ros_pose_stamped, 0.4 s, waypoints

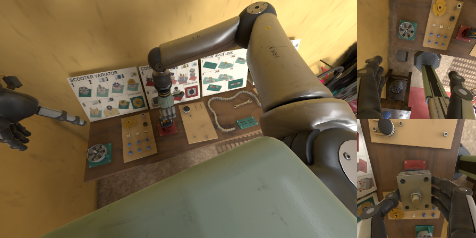R 510 -124 193, -1 -2 -100, -100 4 1, 52, tips 0 -37 145, 23 33 147, 0 33 147, -23 33 147. L 415 251 421, 0 0 -100, 0 -100 0, 126, tips 0 76 145, 23 -74 147, 0 -74 147, -23 -74 147. Base. Head -23 57. Camera 121 -26 737, 50 -21 -84, -39 -92 0
right_pose: {position: {x: 0.5096, y: -0.1238, z: 0.1935}, orientation: {x: 0.694, y: -0.720, z: 0.001, w: 0.010}}
right_gripper: {position: 0.0524}
right_thumb: {thumb_x: 0.0000, thumb_y: -0.0367, thumb_z: 0.1448}
right_index: {index_x: 0.0230, index_y: 0.0333, index_z: 0.1466}
right_middle: {middle_x: 0.0000, middle_y: 0.0334, middle_z: 0.1466}
right_ring: {ring_x: -0.0230, ring_y: 0.0335, ring_z: 0.1466}
left_pose: {position: {x: 0.4153, y: 0.2508, z: 0.4211}, orientation: {x: 1.000, y: 0.000, z: -0.002, w: 0.001}}
left_gripper: {position: 0.1261}
left_thumb: {thumb_x: 0.0000, thumb_y: 0.0757, thumb_z: 0.1449}
left_index: {index_x: 0.0230, index_y: -0.0740, index_z: 0.1466}
left_middle: {middle_x: 0.0000, middle_y: -0.0740, middle_z: 0.1466}
left_ring: {ring_x: -0.0230, ring_y: -0.0740, ring_z: 0.1466}
base: {forward: 0.0000, left: 0.0000, turn_left: 0.000}
head: {pan: -0.399, tilt: 0.992}

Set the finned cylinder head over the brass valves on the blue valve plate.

right_pose: {position: {x: 0.5144, y: -0.1078, z: 0.1818}, orientation: {x: 0.666, y: -0.746, z: 0.000, w: 0.010}}
right_gripper: {position: 0.0376}
right_thumb: {thumb_x: 0.0000, thumb_y: -0.0146, thumb_z: 0.1398}
right_index: {index_x: 0.0230, index_y: 0.0218, index_z: 0.1447}
right_middle: {middle_x: 0.0000, middle_y: 0.0220, middle_z: 0.1446}
right_ring: {ring_x: -0.0230, ring_y: 0.0221, ring_z: 0.1446}
left_pose: {position: {x: 0.4149, y: 0.2503, z: 0.4213}, orientation: {x: 1.000, y: 0.000, z: -0.003, w: 0.001}}
base: {forward: 0.0000, left: -0.0001, turn_left: 0.000}
